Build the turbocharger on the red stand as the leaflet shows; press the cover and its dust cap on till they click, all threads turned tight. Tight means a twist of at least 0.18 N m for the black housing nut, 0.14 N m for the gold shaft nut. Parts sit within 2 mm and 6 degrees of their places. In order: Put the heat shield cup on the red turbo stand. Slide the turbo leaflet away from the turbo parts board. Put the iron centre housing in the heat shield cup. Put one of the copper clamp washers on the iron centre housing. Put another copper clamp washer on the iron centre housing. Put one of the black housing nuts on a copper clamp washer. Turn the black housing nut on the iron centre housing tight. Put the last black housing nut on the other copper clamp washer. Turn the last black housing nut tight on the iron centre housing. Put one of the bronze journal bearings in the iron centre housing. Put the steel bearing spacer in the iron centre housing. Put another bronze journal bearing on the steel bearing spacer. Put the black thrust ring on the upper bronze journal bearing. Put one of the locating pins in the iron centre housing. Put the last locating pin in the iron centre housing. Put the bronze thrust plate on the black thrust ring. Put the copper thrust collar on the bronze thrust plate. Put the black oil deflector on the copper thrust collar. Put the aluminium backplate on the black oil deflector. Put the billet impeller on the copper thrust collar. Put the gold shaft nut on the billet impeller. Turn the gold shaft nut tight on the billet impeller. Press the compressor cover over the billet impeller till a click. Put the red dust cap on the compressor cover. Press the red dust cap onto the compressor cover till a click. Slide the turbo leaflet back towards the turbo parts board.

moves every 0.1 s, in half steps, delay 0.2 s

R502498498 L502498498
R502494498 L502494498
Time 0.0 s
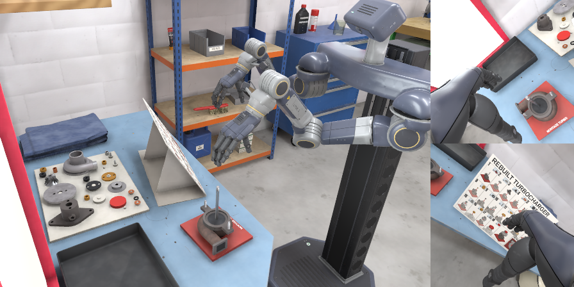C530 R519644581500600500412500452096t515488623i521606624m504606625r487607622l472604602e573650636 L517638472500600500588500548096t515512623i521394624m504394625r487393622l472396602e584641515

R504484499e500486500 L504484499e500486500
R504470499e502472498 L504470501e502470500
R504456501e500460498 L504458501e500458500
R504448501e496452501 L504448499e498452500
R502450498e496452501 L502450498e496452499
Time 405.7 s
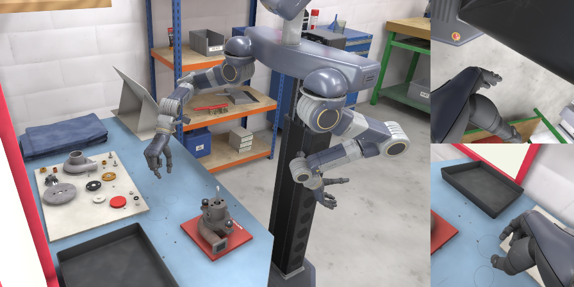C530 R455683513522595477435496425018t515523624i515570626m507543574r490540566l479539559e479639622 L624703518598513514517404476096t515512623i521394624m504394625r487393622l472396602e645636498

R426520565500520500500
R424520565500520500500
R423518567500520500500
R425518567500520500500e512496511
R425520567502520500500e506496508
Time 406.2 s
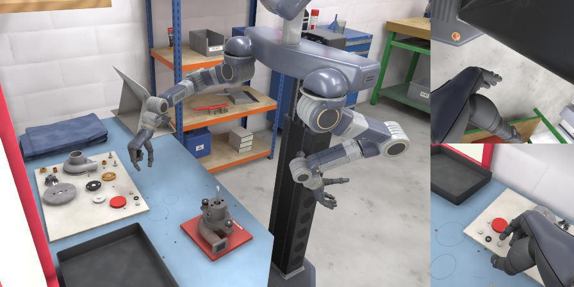C530 R433689531517595472421496439018t515523624i515570626m507543574r490540566l479539559e486638629 L624703518598514514517404476096t515512623i521394624m504394625r487393622l472396602e646636498

R424520565502520502500e504502501
R424520565500520502500e500502498
R426520565500520500500e495504495
R425518567500522500500e492506492
R426518565500522500500e488504489
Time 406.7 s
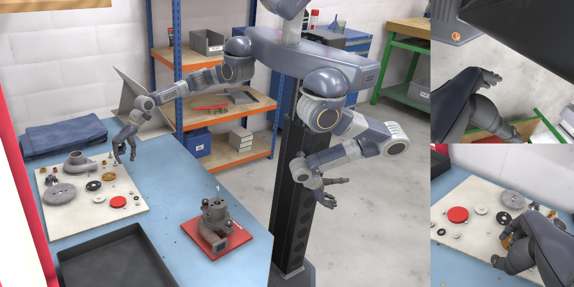C530 R411695550511595469411496455018t515523624i515570626m507543574r490540566l479539559e487638629 L624703518598513514517404476096t515512623i521394624m504394625r487393622l472396602e646636498

R426518565500520502500e483504484
R426520563502520502500e478504481
R433518559502518500500e476506478
R444514549500516500500e478504479
R469506528
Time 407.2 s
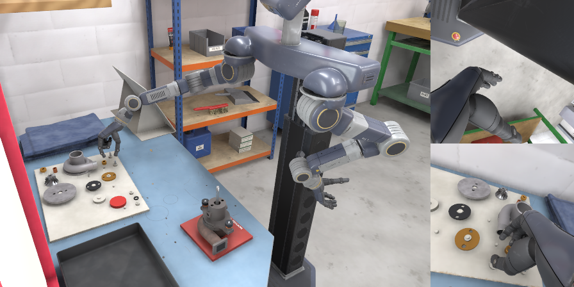C530 R390701569505595468404496473018t515523624i515570626m507543574r490540566l479539559e481640624 L624703518598514514517404476096t515512623i521394624m504394625r487393622l472396602e646636498

R492500508
hold
hold
hold
hold
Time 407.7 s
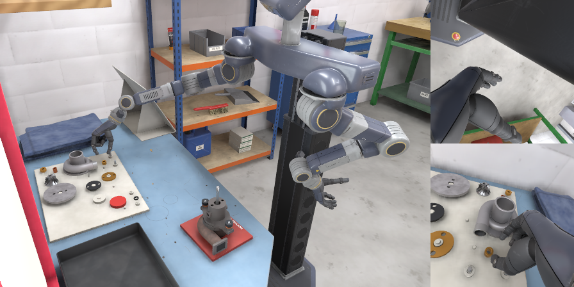C530 R384702574503594467403496478018t515523624i515570626m507543574r490540566l479539559e480640622 L624703518598513514517404476096t515512623i521394624m504394625r487393622l472396602e645636498

R502498498
R503498497
hold
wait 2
R503514495t500502499i500497499
R505528489500502502500t501508498i501491498m500500498r500500499l500501499
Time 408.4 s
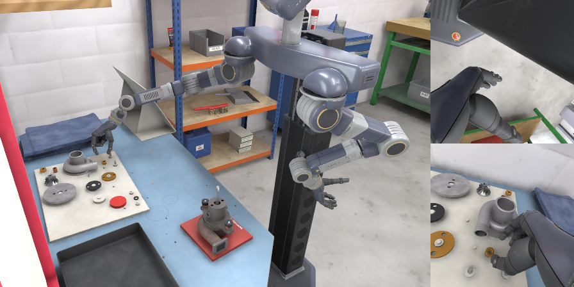C530 R384702574503594467403496478018t515523624i515570626m507543574r490540566l479539559e480640622 L624703518598513514517404476096t515512623i521394624m504394625r487393622l472396602e645636498

R505530489t500502500i500497500m499500500r500501500l500500501
R504526491t500507499i501493499m500500498r500501498l500501499
R504520493502500500500t499497501i499504501m500500501r500500501l500500501
R501514494
R501510494
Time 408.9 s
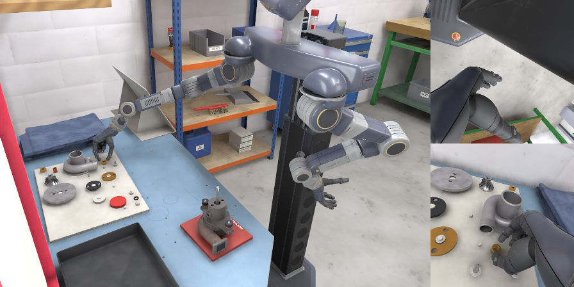C530 R385710571502595468402495479009t515530623i516563625m506543573r490541565l478539559e480644620 L624703518598513514517404476096t515512623i521394624m504394625r487393622l472396602e645636498

R503506497
hold
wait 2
Rt500505500i500495500
hold
Ri500495500
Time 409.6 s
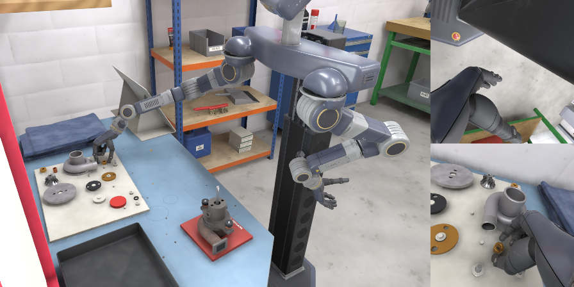C530 R385712571502595468402495479015t515526624i515568625m506543574r490540566l478539560e480645619 L624703518598513514517404476096t515512623i521394624m504394625r487393622l472396602e645636498

Rt500504500i500494500
Ri501495500
Rt500501500i500497499
Rt501507498i501492497m500500498r500500498l501500499
Rt502514496i502487495m500500497r500500497l501500497
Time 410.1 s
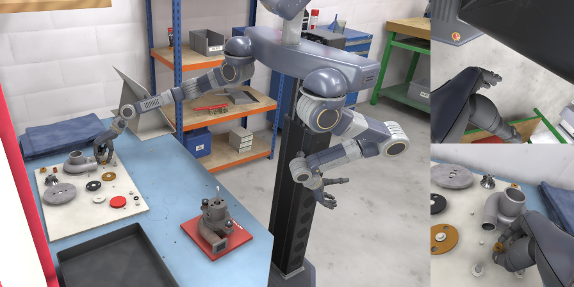C530 R385712571502595468402495479007t515530625i515562626m506543574r490540566l478539560e480645619 L624703518598513514517404476096t515512623i521394624m504394625r487393622l472396602e645636498

R502492498t502516495i502486495m500500497
R502478498t502517495i503486495m500500497r500500497l501500497
R508458494500498500500t502516495m500500497r500500497l501501497e500474520
R522438484500494500500m500500497
R542438466500486500500i501485495m500500497r500500497l500500498
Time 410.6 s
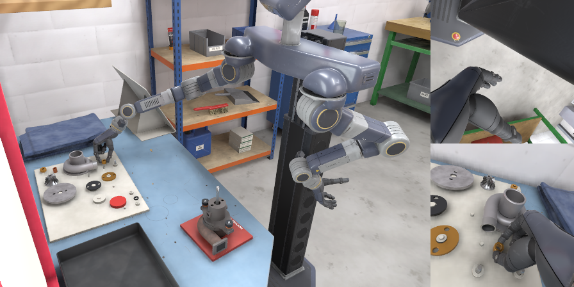C530 R385709570502595468402495479005t515531624i516560625m507544570r490540563l479539556e480642621 L624703518598513514517404476096t515512623i521394624m504394625r487393622l472396602e646636498

R563454447500478500500m500500497r500500497l500500498
R576468437500472500500e520490521
R580472434500470500500m500500497r499501498l500501498e516490518
R580470434500470500500e511492513
R580472434500472498500e508494510
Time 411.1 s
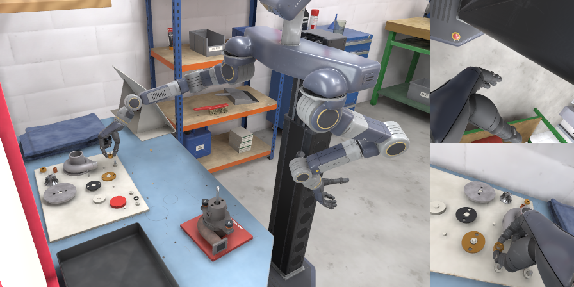C530 R400696558508595469408495461005t515532624i515560625m507544566r491540559l479540553e484638628 L624703518598513514517404476096t515512623i521394624m504394625r487393622l472396602e646636498

R578472434498472498500m500501498r500501499l500501499e503492507
R578472434498472500500e498492502
R578470434500472500500e494492499
R581472432500470500500t503515495r500501499e487492495
R581472432500470500500e481492492
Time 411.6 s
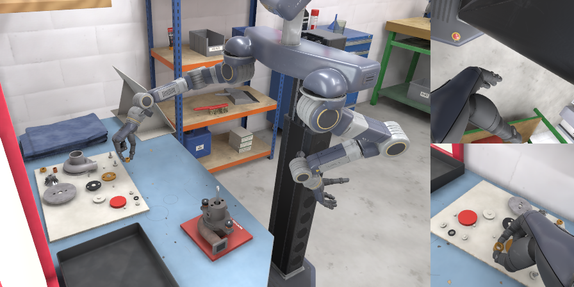C530 R422688540516595472422495438006t515532624i515560625m507545563r490541557l478541551e485636629 L624703518598513514517404476096t515512623i521394624m504394625r487393622l472396602e645636498

R580472434500472498500e476492486
R578472434500472498500e469490481
R578472434498472500500e466490476
R578472434498472500500
R580472434500472500500
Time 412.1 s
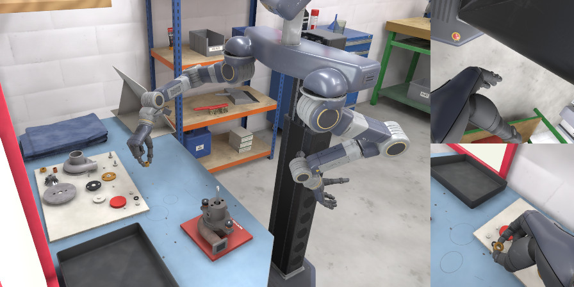C530 R445681522523595478442496419006t515532624i515560625m507545563r490542556l478542551e478633625 L624703518598514514517404476096t515512623i521394624m504394625r487393622l472396602e645636498

R580472434500472500500
R580472434500472500500e451488446
R578472434500472500500e448484439
R578472434500472498500e450488431
R580472434500472498500e454490422
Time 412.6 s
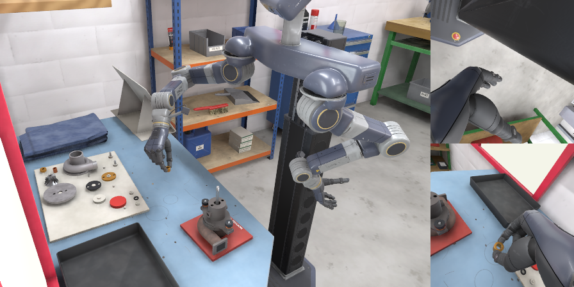C530 R467673504528595485466496406006t515532624i515560625m507545563r490542556l478542551e465630612 L624703518598514514517404476096t515512623i521394624m504394625r487393622l472396602e646636498

R580472434498472500500e458486415
R580472434498472500500
R580472434500472500500
R575474439500474500500
R568476445498476500500e487488413
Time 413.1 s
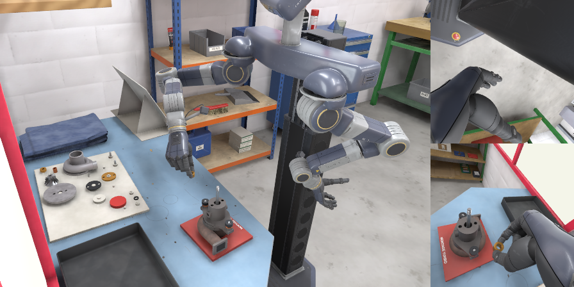C530 R489666485531595494493496400006t515532624i515560625m507545563r490542556l478542551e453627587 L624703518598514514517404476096t515512623i521394624m504394625r487393622l472396602e646636498

R550482462498484500500e494488437
R522492482500494500500e496492470
R504498499
R501498504498500500500
hold
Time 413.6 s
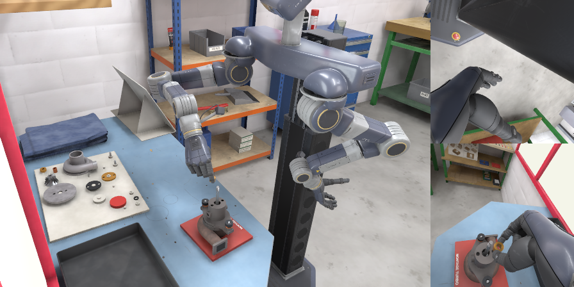C530 R502661475532595499508497400006t515532624i515560625m507545563r490542556l478542551e451624572 L624703518598514514517404476096t515512623i521394624m504394625r487393622l472396602e646636498

hold
hold
hold
R500502502
hold
hold
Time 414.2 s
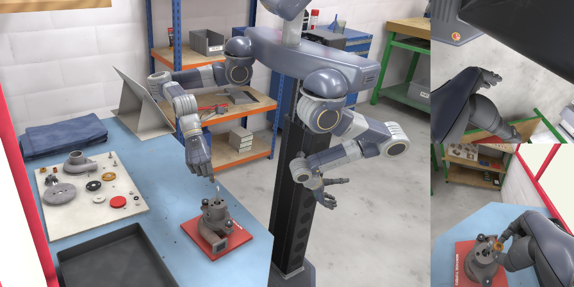C530 R502661475532595498508496400006t515532624i515560625m507545563r490542556l478542551e452625573 L624703518598514514517404476096t515512623i521394624m504394625r487393622l472396602e646636498

hold
R512500494
R522502486
R524502485
R521502488500500498500
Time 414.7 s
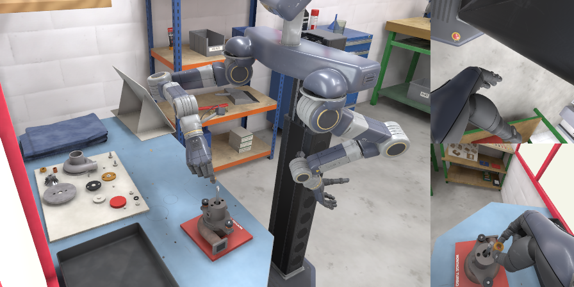C530 R504662474532595498508496400006t515532624i515560625m507545563r490542556l478542551e452625571 L624703518598514514517404476096t515512623i521394624m504394625r487393622l472396602e646636498

R512504494
R504508499t501515496r500501499
R502508502
R502508502
R502508502
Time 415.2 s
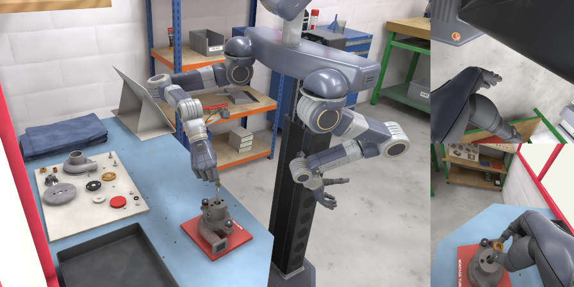C530 R506664472533594499508496400006t515532624i515560625m507545563r490543556l478542551e452626568 L624703518598514514517404476096t515512623i521394624m504394625r487393622l472396602e646636498

R502512500
R502532500
R502554502e507522506
R500562502
R500560502
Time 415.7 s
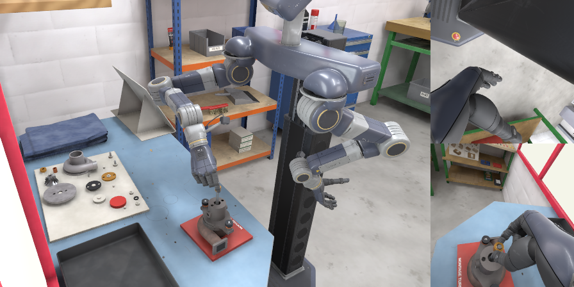C530 R506671472533594499508496400006t514532624i515560625m507545563r490543556l478542551e453630569 L624703518598514514517404476096t515512623i521394624m504394625r487393622l472396602e646636498

R502540502
R502518500
R502506502
R502502502
hold
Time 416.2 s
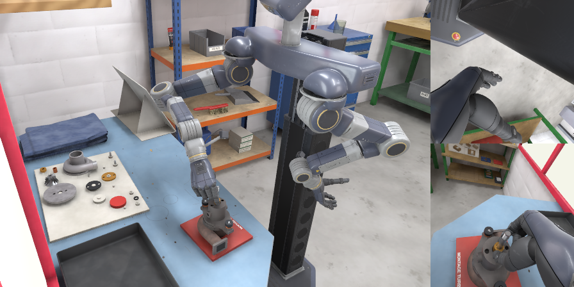C530 R506681472533594499508496400006t514532624i515561625m507545563r490543556l478542551e455635570 L624703518598514514517404476096t515512623i521394624m504394625r487393622l472396602e646636498

R502502500
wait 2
Rt501507498i501492498
Rt500499500i500499500
Rt500498500i500501500
R502500502t500497500i500502499
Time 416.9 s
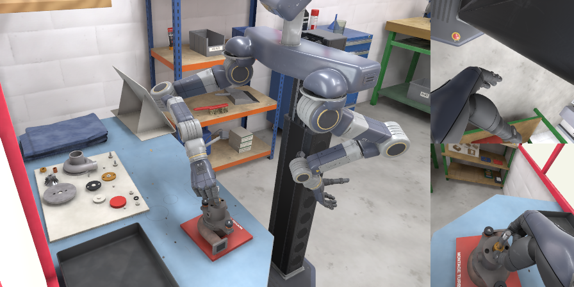C530 R506681472533594499508496400007t514532624i515562626m507545563r490543556l478542551e455635570 L624703518598514514517404476096t515512623i521394624m504394625r487393622l472396602e646636498

Rt500496500i500503499
Rt500492500i500508499m500500502r500499502l500499501
Rt500491500m500497504r500497503l501497503
Rt500492500i499504500m500499509r500498506l500498505
Rt500494501i500501501m500499507r500499504
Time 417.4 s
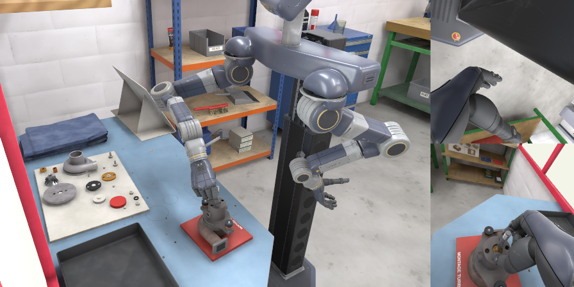C530 R506681472533594499508496400016t515525624i515569625m507544565r490541557l478540552e455635570 L624703518598514514517404476096t515512623i521394624m504394625r487393622l472396602e646636498

Rm499501506r500500503l500500502
R496492501r500500502l500501503
R490476500r500500502
R478456499t500502500m500500502r500500502e489470504
R463442502t500504500r500500502l501500501
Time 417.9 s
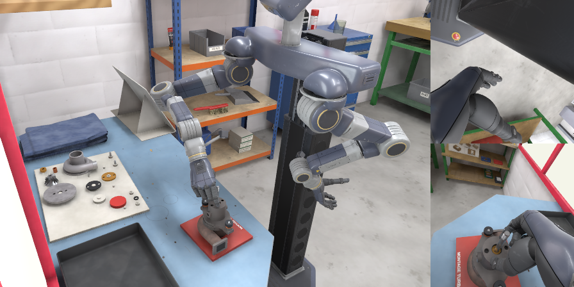C530 R505679472533594499508496400022t515520625i515571626m506543573r490540563l478540558e454634570 L624703518598514514517404476096t515512623i521394624m504394625r487393622l472396602e646636498

R460434512r500500502
R474426523r500500502
R486432526l500499501
R493446521e493468515
R497466514
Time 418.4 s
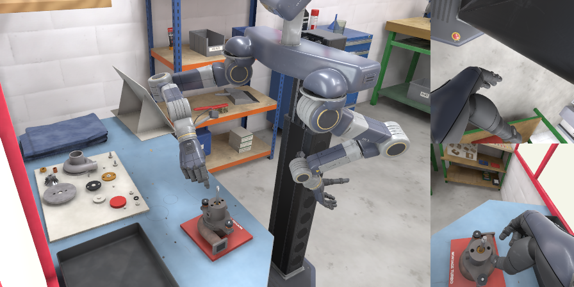C530 R497661476533594498508496400018t515524625i515570626m506543574r490540566l479540559e452625575 L624703518598513514517404476096t515512623i521394624m504394625r487393622l472396602e646636498

R499486506
hold
hold
hold
Rt500496501i499505501
Rt500486501i499516501
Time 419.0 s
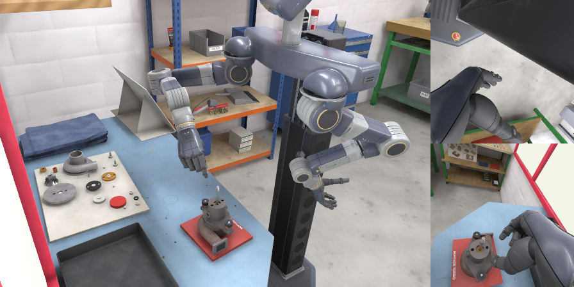C530 R496656477533594499508496400018t515524625i515570626m506543574r490540566l479539559e451622577 L624703518598514514517404476096t515512623i521394624m504394625r487393622l472396602e646636498

Rt500474500i499527499
Rt500470498i500526498
Rt500477497i501520497
hold
hold
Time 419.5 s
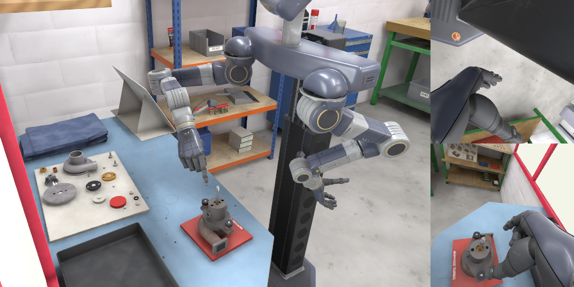C530 R496657477533594499508496400066t515492624i515602625m506543574r490540566l479539559e451622577 L624703518598514514517404476096t515512623i521394624m504394625r487393622l472396602e646636498

hold
R476518515500506500500t500504501i500496501
R450538530500514500500t500511501i500488501
R436548539500518500500t500513501i500488501
R431550542500520500500t500512499i500491499e522526566
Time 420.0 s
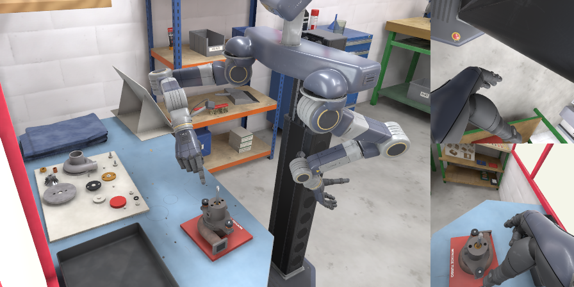C530 R491661480533594497503496400064t515493624i515599626m506543575r490540566l479539559e452625583 L624703518598514514517404476096t515512623i521394624m504394625r487393622l472396602e646636498

R429552541502520500500t500510493i500490489e523520563
R429552541502520500500t500512486i500488484e526522557
R431552542502520500500t501511484i501490484e527526551
R432552540500520502500t501511488i501491491e529524545
R430552540500518502500t500506496i499500500e528522539
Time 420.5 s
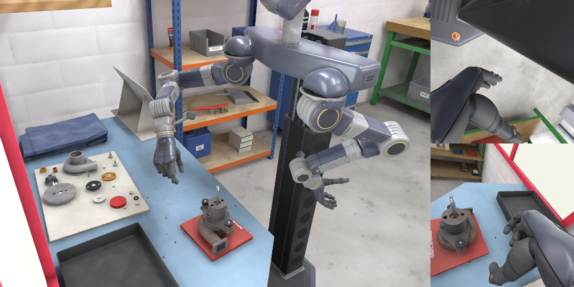C530 R471675491532594491484497401033t516513612i516579611m506543575r490540566l479539559e459632599 L624703518598514514517404476096t515512623i521394624m504394625r487393622l472396602e646636498

R429552541502518500500t500510497i501493497m500500498r500500498l500500499e527522533
R429552541502520500500t501503499i501496499m500501500r499500500l501500500e526522528
R430552540500520500500t501504498i501495497m500500499e525522524
R432552540500520500500t501512496i501491496m500500497r500500498l500501498e523522517
R432552540502520502500t500499500i500499500m500500501r500500501l500500501e520520513
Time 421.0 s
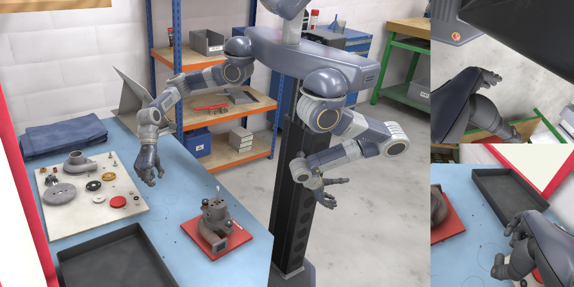C530 R451690503530594486466497406020t517523606i517571607m506544574r490540565l479539559e467639608 L624703518598514514517404476096t515512623i521394624m504394625r487393622l472396602e646636498

R430552540502520502500t500504499i501493499m500500499r500500499l500500499e517520506
R432550538502518500500t500494502i499505503m500500502r500500502l500500501e514520501
R441542534500516500500e511518498
R455534527500514502500i499505502e509512498
R476518515e505506497
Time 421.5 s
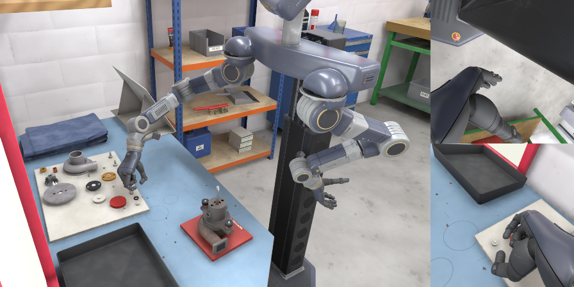C530 R432704513527594481450498414017t517525606i517569607m506543574r490540566l478539559e471645610 L624703518598514514517404476096t515512623i521394624m504394625r487393622l472396602e646636498

hold
hold
R502498498
R502502498i500499500
R505516495t500503500i500497499m500500499r500500499
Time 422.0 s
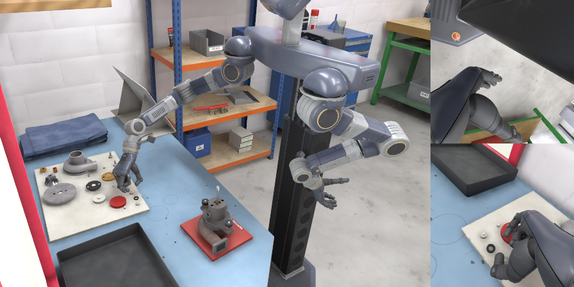C530 R428707515526595481447497415019t517523606i517571608m506543574r490540566l478539559e472645609 L624703518598513514517404476096t515512623i521394624m504394625r487393622l472396602e645636498

R510530492500502500500t500500501i500499500m500500501r500501500
R510532490t500501500r500500501
R508526492m500500501r500500501
R508520494
R507516495
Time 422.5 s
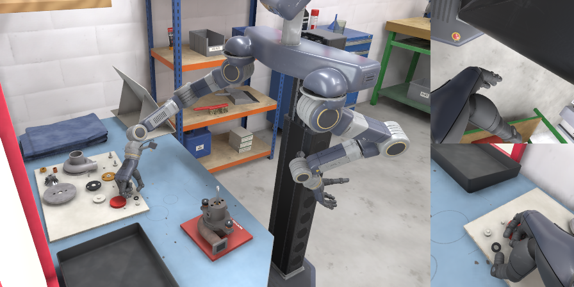C530 R430714513526595480446497416017t517525606i517570608m506543575r490540567l478539559e473649607 L624703518598514514517404476096t515512623i521394624m504394625r487393622l472396602e645636498

R505512497
R502506498
hold
Rr500500499
hold
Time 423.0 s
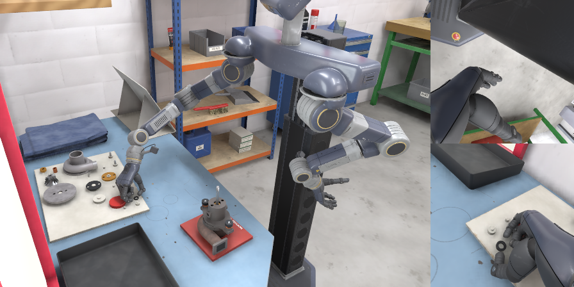C530 R431717512526595480446497416017t517525606i517570608m506543575r490540567l478539559e474651606 L624703518598514514517404476096t515512623i521394624m504394625r487393622l472396602e645636498

hold
Rt501505500i501495500
hold
Ri501495500
Ri500495500
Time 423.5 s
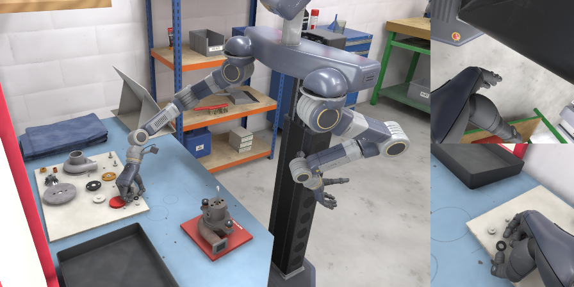C530 R431717512526595480446497416012t517528606i518566608m506543575r490540566l478539559e474651606 L624703518598513514517404476096t515512623i521394624m504394625r487393622l472396602e645636498

Rt500501500i500495500
Rt500501500i501495500
Rt500503500i501495500
Rt500504500i501495500
Rt500501499i500498499m500500499
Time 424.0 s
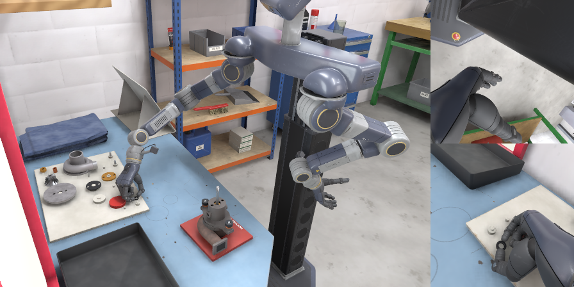C530 R431717512526595480446497416006t518530607i519560608m506543575r490540566l478539559e474651606 L624703518598514514517404476096t515512623i521394624m504394625r487393622l472396602e645636498

Rt500503498i500496497m500500497r500500497l501500498
hold
R502498500t500504498m500500497r500500497l501500497
R502494500t500503499i501496499m500500497r500500497
R500490500m500500497l500500498
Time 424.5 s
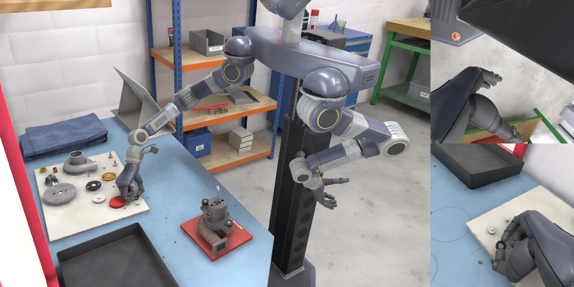C530 R431716512526595480446497416006t518531607i518560608m506543571r490540563l479539557e474651606 L624703518598514514517404476096t515512623i521394624m504394625r487393622l472396602e645636498

R500486500r500501498l500501498
R500484500l500501499
R507470495500498500500e490480510
R519444490500496500500
R539432480500490500500
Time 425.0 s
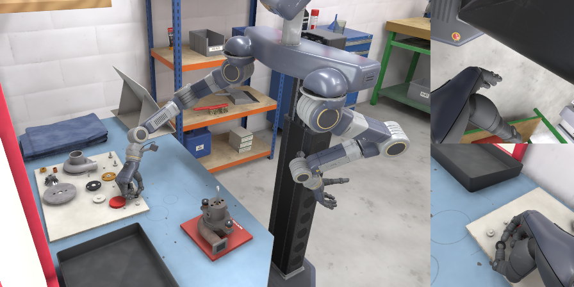C530 R431712512526595480446497416006t518531607i518560609m506543569r490541560l479540555e473648607 L624703518598513514517404476096t515512623i521394624m504394625r487393622l472396602e645636498

R563440467500484500500
R578452456500480500500e481478494
R582454453500478500500e476476488
R582454453500478500500
R582454453500478498500
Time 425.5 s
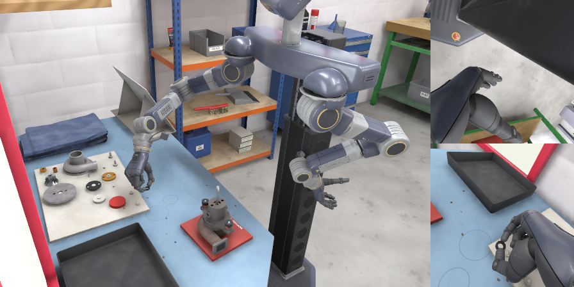C530 R448696503528595485460497408006t518531607i518560609m506543569r490541560l479540555e468641608 L624703518598513514517404476096t515512623i521394624m504394625r487393622l472396602e645636498

R582452455500480498500m500501499
R582452455500480500500e471480463
R582454455500478500500e469478456
R582454455500478500500e471480448
R582454455500478500500e472482442
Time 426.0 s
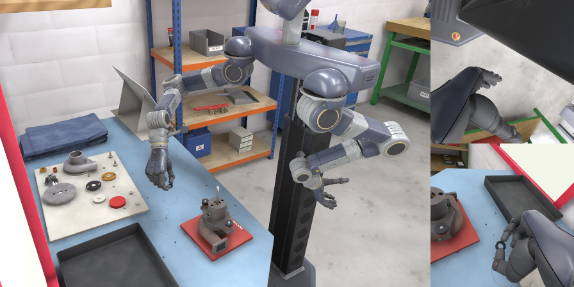C530 R470684490531595491479498402006t518531607i518560609m506544568r490541560l479540555e460636598 L624703518598513514517404476096t515512623i521394624m504394625r487393622l472396602e646636498

R582454455500478500500e474480435
R580454454500480500500e477480429
R582454455498480500500e482478426
R575458457498480498500e486478427
R563464465500484498500
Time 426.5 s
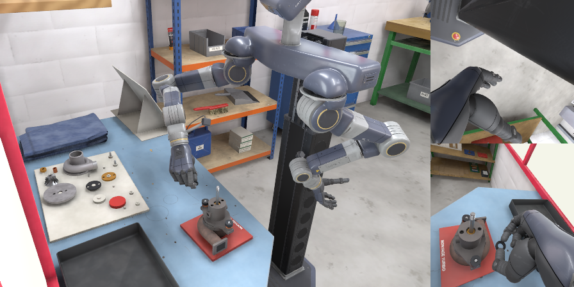C530 R493671478532595498500498400006t518531607i518560609m506544568r490541560l479540555e454630579 L624703518598513514517404476096t515512623i521394624m504394625r487393622l472396602e645636498

R544474477500490500500
R521488490
hold
hold
hold
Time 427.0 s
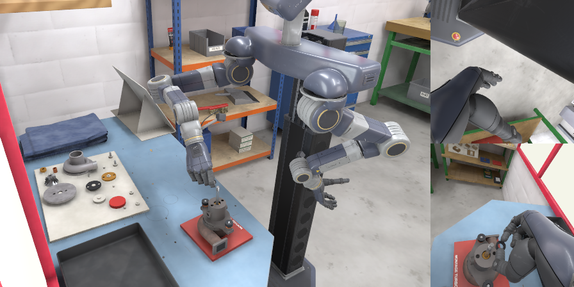C530 R503665472532595501508498400006t518531607i518560609m506544568r490541560l479540555e452627569 L624703518598514514517404476096t515512623i521394624m504394625r487393622l472396602e646636498

hold
R516504500
R527508498500500498500
R521510499
R508510500
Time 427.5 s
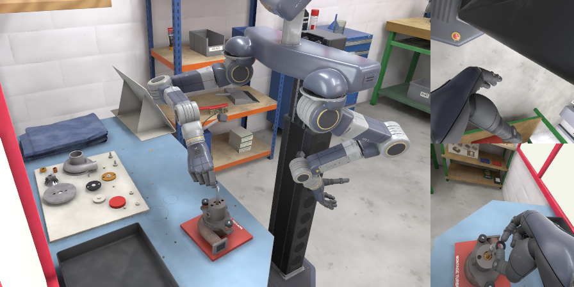C530 R505666472533594500508498400006t518531607i518560609m506544568r490541560l479540555e453628568 L624703518598514514517404476096t515512623i521394624m504394625r487393622l472396602e646636498

R502510502
R500508502
R500508500
R502512500
R502532502
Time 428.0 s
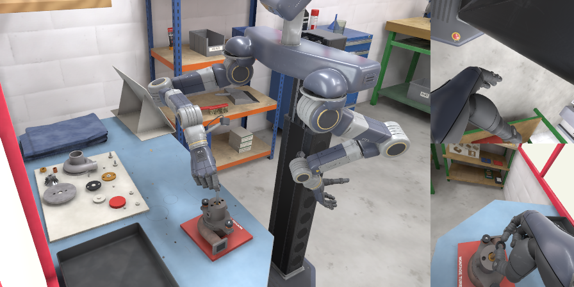C530 R506669472533594501508498400006t518531607i518560609m506544568r490541560l479540555e453629568 L624703518598514514517404476096t515512623i521394624m504394625r487393622l472396602e646636498

R502552502e509524506
R502562500e509526504
R500560500
R502540502
R502516502
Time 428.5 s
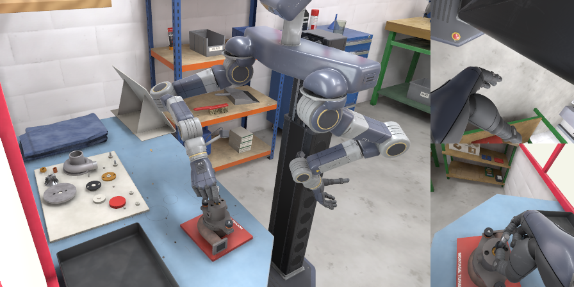C530 R506683471533594501508498400006t518531607i518560609m506544568r490541560l479540555e455636569 L624703518598514514517404476096t515512623i521394624m504394625r487393622l472396602e646636498

hold
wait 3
Rt500502498i500497498
Rt500501500i500499500
Rt500499500i500501500
Rt500497500i500502500
